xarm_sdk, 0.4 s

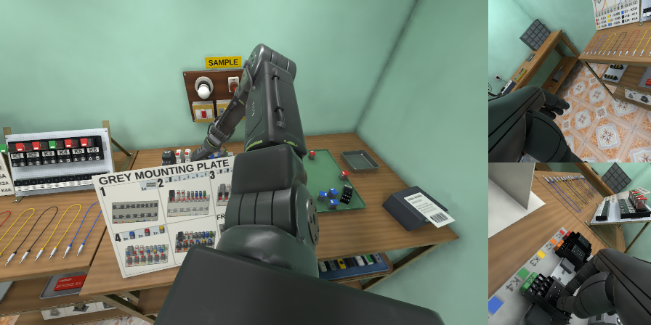R 374 -552 859, 0 0 -100, 92 39 0, 0, tips 12 33 105, 14 41 105, 6 36 59, -8 34 52, -18 33 47. L 506 258 1161, 0 0 -100, -100 0 0, 81, tips 13 10 103, 18 -89 104, 3 -90 105, -11 -90 102, -24 -88 86. Base. Head -75 43. Camera 73 -80 1402, 19 -71 -68, -97 -26 0
right.set_servo_cartesian([373.8, -552.3, 858.8, 179.9, 0.1, 112.8])
right.set_gripper_position(0)
right.move_thumb(12.3, 32.7, 104.8)
right.move_index(14.2, 41.4, 104.9)
right.move_middle(5.7, 36.2, 58.8)
right.move_ring(-8.2, 33.8, 52.2)
right.move_little(-18.0, 33.3, 47.4)
left.set_servo_cartesian([505.9, 257.7, 1161.1, 179.9, 0.0, -90.0])
left.set_gripper_position(850)
left.move_thumb(12.6, 10.4, 103.3)
left.move_index(17.7, -89.0, 104.3)
left.move_middle(3.4, -89.5, 105.2)
left.move_ring(-10.5, -90.1, 102.1)
left.move_little(-23.7, -87.9, 85.7)
base.move(0.0, 0.0, 0.0)
head.move(-75.0, 43.0)

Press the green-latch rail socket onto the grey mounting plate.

right.set_servo_cartesian([373.1, -551.7, 843.8, 179.9, 0.0, 112.2])
right.move_thumb(13.3, 40.1, 103.0)
right.move_index(15.4, 38.0, 103.5)
right.move_middle(5.7, 36.2, 55.3)
right.move_ring(-8.2, 35.5, 49.3)
right.move_little(-18.1, 34.4, 44.4)
left.set_servo_cartesian([506.3, 258.4, 1160.7, 179.9, 0.1, -90.0])
base.move(-0.1, 0.0, 0.0)
